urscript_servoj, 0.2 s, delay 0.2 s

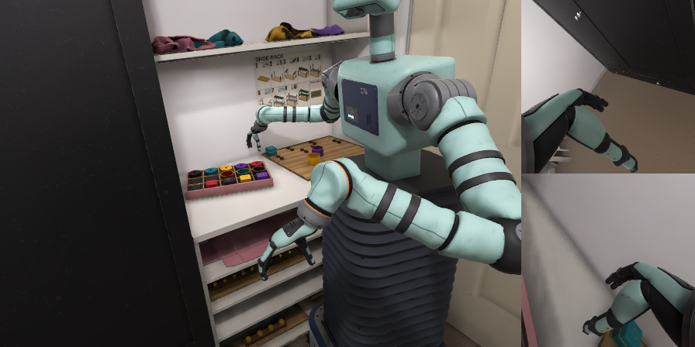R joints -20 50 30 99 51 -84 76, 273 -669 87, 0 0 -100, 41 -91 0, 66, tips 13 0 105, 18 79 106, 3 79 106. L joints 10 55 -7 130 68 -98 69, 417 309 162, 0 0 -100, -100 0 0, 81, tips 13 10 103, 18 -89 104, 3 -90 105. Torso joints 269. Base. Camera 554 799 590, -18 -90 -40, -97 24 -9
servoj([-0.3487, 0.8666, 0.5286, 1.7248, 0.8976, -1.4633, 1.3350]) # right
rq_move(45) # right
set_thumb([0.013, 0.000, 0.105]) # right
set_index([0.018, 0.079, 0.106]) # right
set_middle([0.003, 0.079, 0.106]) # right
servoj([0.1804, 0.9638, -0.1170, 2.2679, 1.1816, -1.7107, 1.1957]) # left
rq_move(0) # left
set_thumb([0.013, 0.010, 0.103]) # left
set_index([0.018, -0.089, 0.104]) # left
set_middle([0.003, -0.090, 0.105]) # left
set_torso([0.269])
set_base([0.000, 0.000, 0.0000])

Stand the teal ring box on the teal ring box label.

servoj([-0.4826, 0.8390, 0.6598, 1.6248, 0.9082, -1.3384, 1.2434]) # right
set_thumb([0.013, -0.001, 0.105]) # right
set_base([0.000, 0.000, -0.0001])
